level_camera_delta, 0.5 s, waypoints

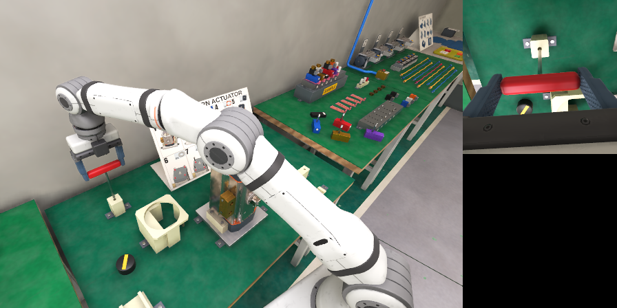R -315 515 509, 0 100 0, 73 0 68, 89. Base. Camera 1451, 5 65 76, 100 -8 0

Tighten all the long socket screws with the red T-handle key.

R500507500500500500490
